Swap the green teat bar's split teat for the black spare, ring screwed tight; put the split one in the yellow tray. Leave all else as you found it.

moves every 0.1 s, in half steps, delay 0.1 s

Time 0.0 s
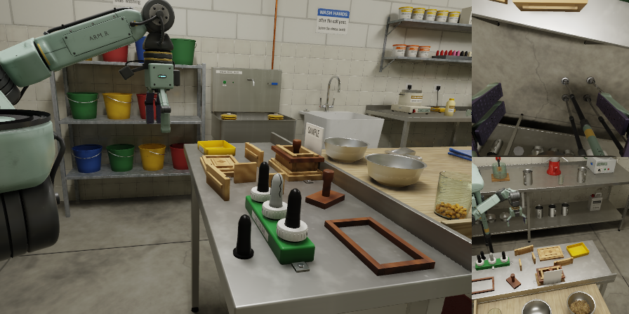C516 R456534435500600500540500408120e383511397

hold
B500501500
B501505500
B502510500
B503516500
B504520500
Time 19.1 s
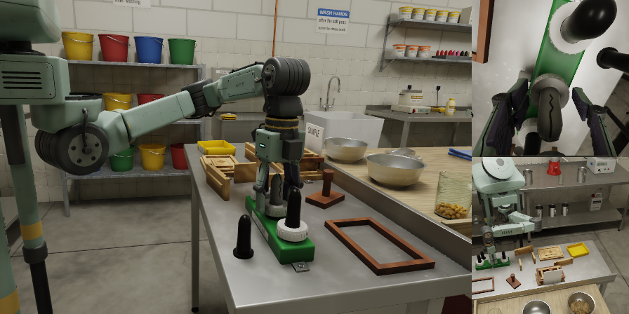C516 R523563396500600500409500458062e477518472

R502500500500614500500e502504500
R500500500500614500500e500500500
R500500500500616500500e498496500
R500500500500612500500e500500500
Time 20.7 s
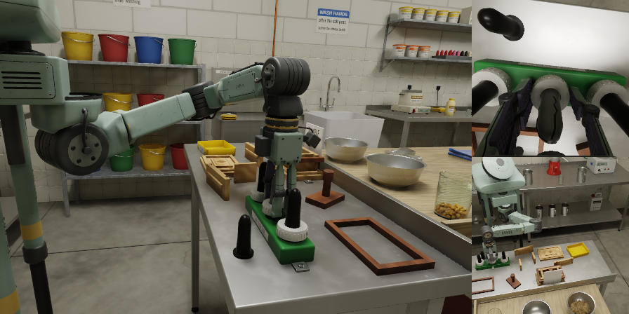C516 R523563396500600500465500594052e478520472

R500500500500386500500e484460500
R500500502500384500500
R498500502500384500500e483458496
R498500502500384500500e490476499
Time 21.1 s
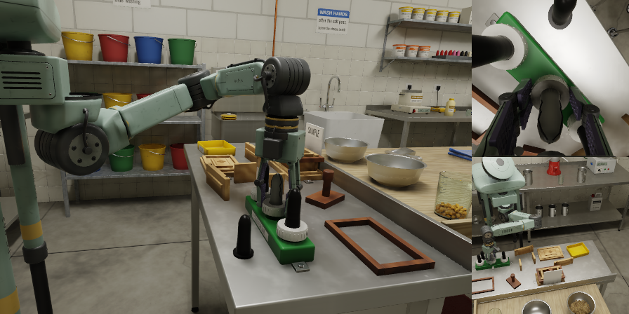C516 R523563396500600500408500540052e475513472

R498500502500384500500e496490498
R498500502500386500500
R498500502500386500500e500500500
R496500502500384500500e500504502
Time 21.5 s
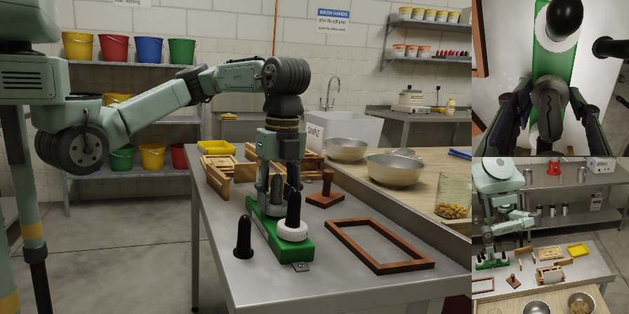C516 R524563396500600500409500459052e474509471

R496500502500382502500e502508502
R496500502500386502500
R496500500500386502500e500500500
R494500501500384502500e500500500
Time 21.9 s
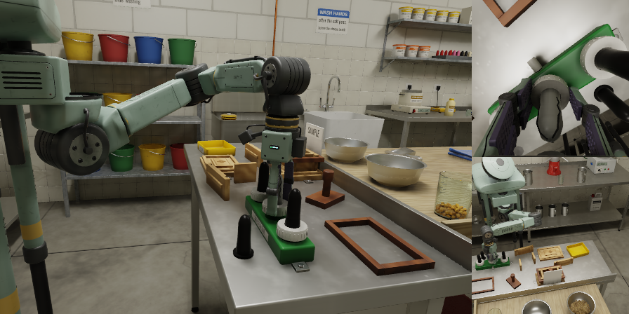C516 R524563396501600500469500405052e473509472

R494500501500384502500e504510502
R494500501500384502500
R494500501498386502500e500502500
R496500498498384502500e500504502
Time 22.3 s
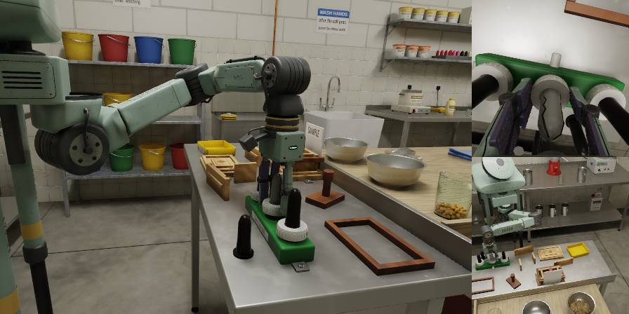C516 R524563396501600500550500413052e474509471

R496500498498384502500e502508502
R496500498498384500500e500504502
R496500498498386500500
R496500498498392500510
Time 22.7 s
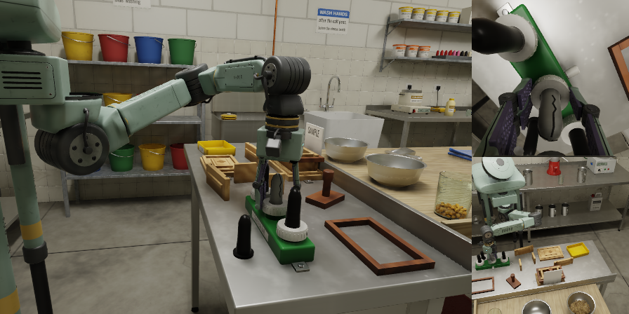C516 R524563397500600500598500479052e474509471

R496500498500434500500
R498500498500488500500
R500500498498546500500e504514504
R500500500498590500500
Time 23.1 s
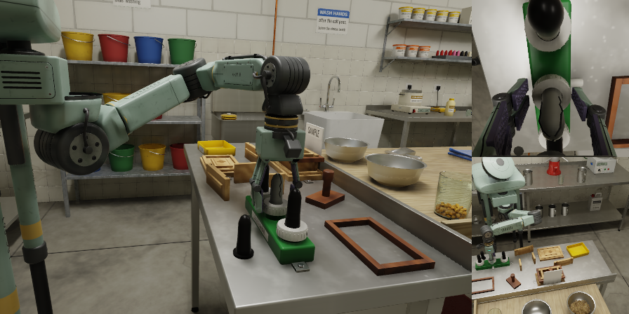C516 R523563396500600500599500512062e472506471

R500500500500610500500
R500500500500616500500e517540504
R502500500500614500500
R500500500500616500500
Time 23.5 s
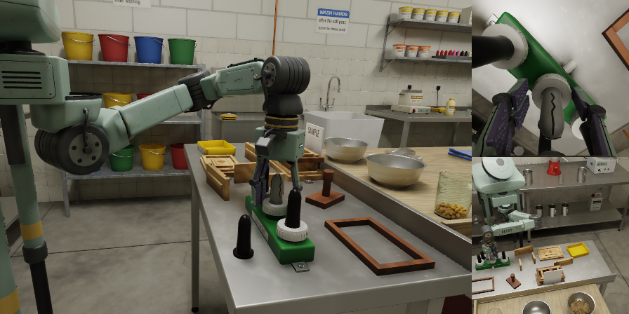C516 R523563396500600500579500439062e475513472

R500502500500612500500e512534501
R500502500500616500500e500502500
R500500500500614498500e498496500
R500498500500614498500e502504500
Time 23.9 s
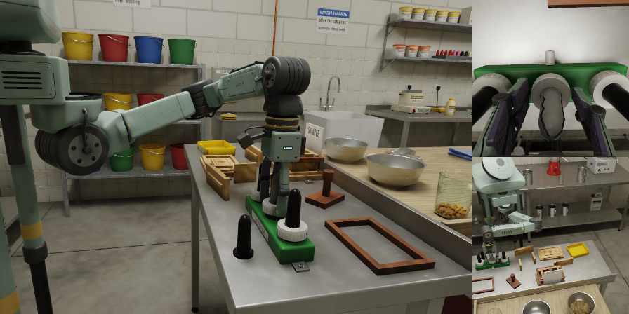C516 R523563396500600500509500400062e477519472

R500500500500614500500e502500498
R500500500500614500500e502502498
R500500500500612500500e498490498
R500500500500616500500e500498500
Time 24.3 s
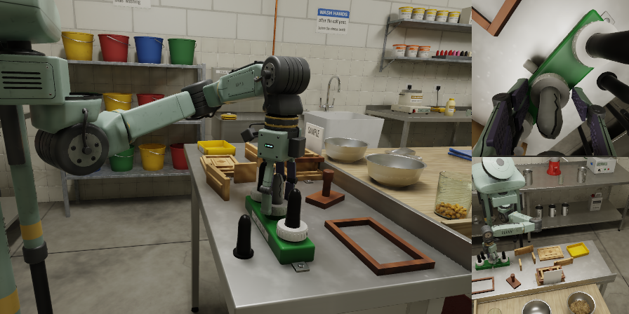C516 R523563396500600500434500425062e477519472

R500500500500614500500e502504500
R500500500500614500500e500496498
R500500500500614498500e502502498
R500500500500614498500e498496500
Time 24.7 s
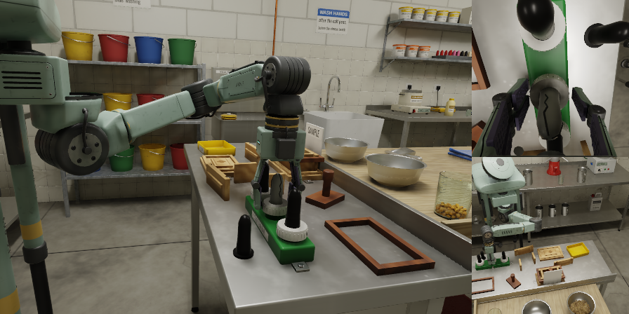C516 R523563396500600500400500498062e477518472

R500500500500614500500e500500500
R500500500500614500500e502504500
R500500500500616500500e500500500
R500500500500608500460e500500500
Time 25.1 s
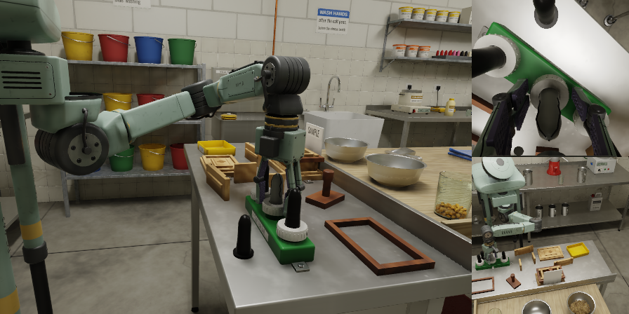C516 R523563396500600500431500572062e477519472

R500500500500570500460
R500500500500534500460
R500500500500508500460
R500500500500502500490
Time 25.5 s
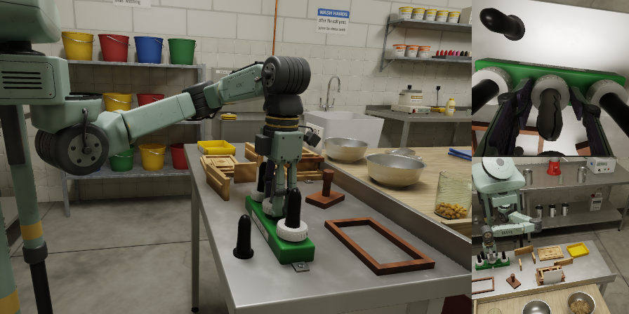C516 R523563396500600500467500594053e478520472

R500500500500500500490
R500500500500500500490
hold
hold
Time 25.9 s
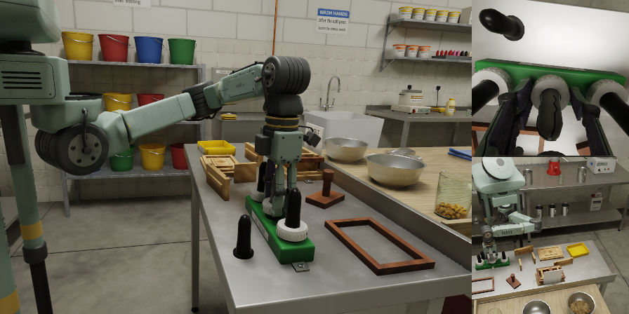C516 R523563396500600500468500595052e478520472

hold
R500500500500454500500e492480501
R500500500500406500500
R500498500502384500500e486462500
R500498502500386500500e486462498
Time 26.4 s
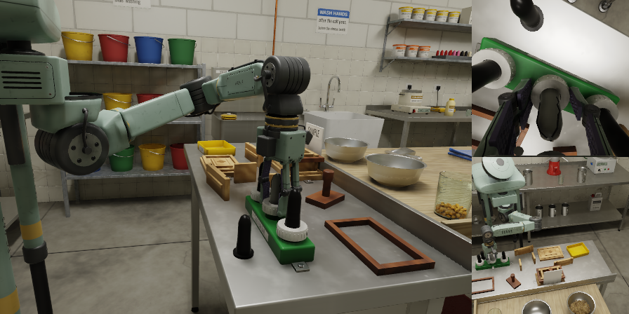C516 R523563396500600500431500573052e477517472

R498498502500384500500e483456496
R498498502500384500500
R498498502500384500500e496488496
R498498502500382502500
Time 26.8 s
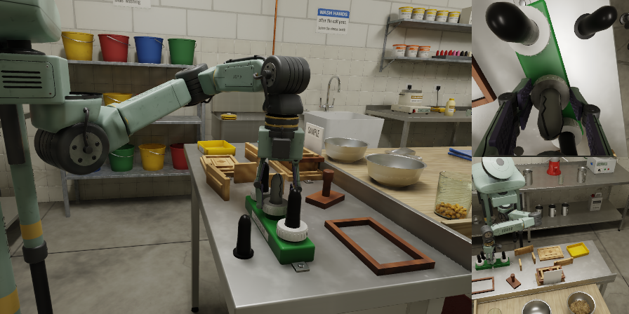C516 R523563396500600499400500499052e474509472

R498498502500384502500e502506500
R496498502500384502500e502502500
R496498502500384502500e504508502
R496498500500384502500
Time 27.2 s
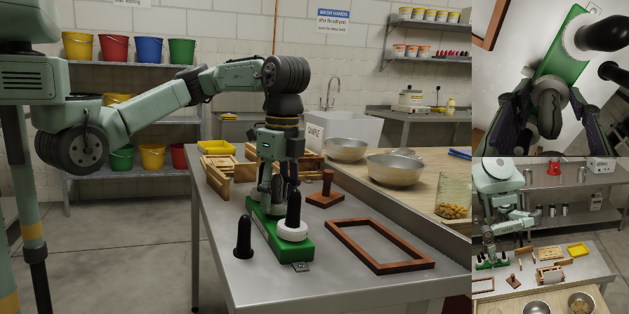C516 R524562396501600500434500425052e474509472

R496498500500386502500e500502500
R496498500500386502500
R496496500498384502500e502508502
R496496500498386502500
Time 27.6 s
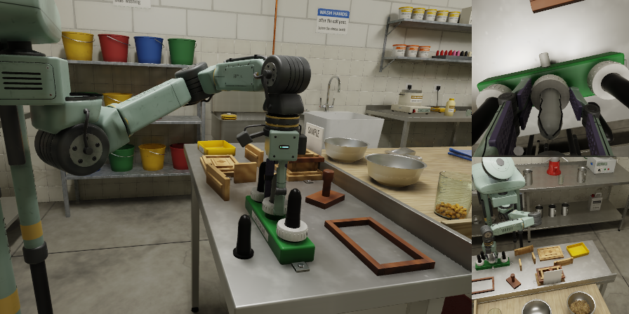C516 R524562396501600500511500401052e473508471

R496496500498384502500e502510504
R496496498498384500500
R496496498498384500500e502512504
R496496498500382500500
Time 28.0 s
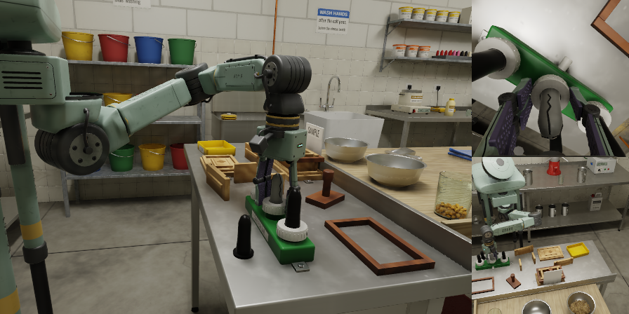C516 R524562396500600500580500441052e474508471

R496496498500384500500
R496496498500392500500
R498498498498430500500
R498500498498472500500
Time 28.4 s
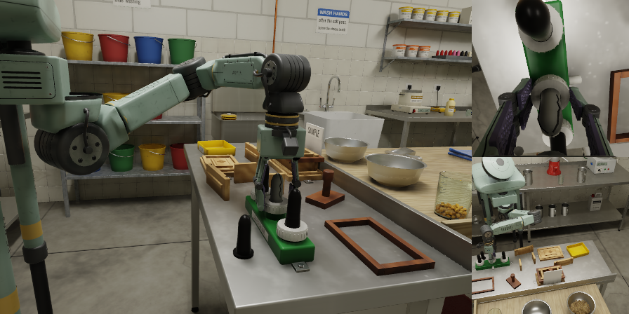C516 R523562396500600500599500515052e472505471

hold
hold
R500488500
R500472500500504500500
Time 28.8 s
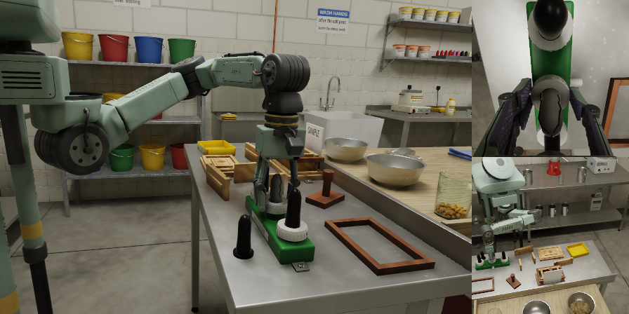C516 R523562396500600500598500520052e472504471

R500452500500520500500
R500440500500540500500
R500428500500562500500
R498424500502572500500e507494489
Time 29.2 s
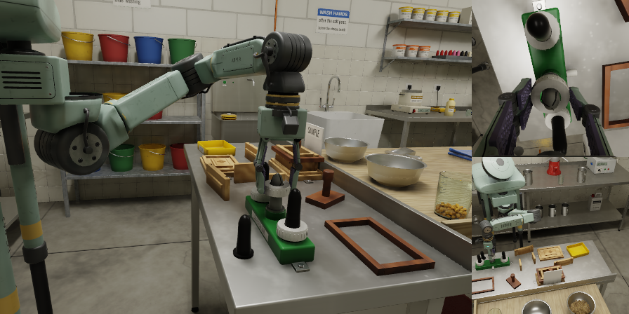C516 R523551396500600499600500501052e471503470

R490432503502570500500e503494494
R477448507500562500500e498500502
R455472513500564500500e490516519
R438490519500570500500e483530532
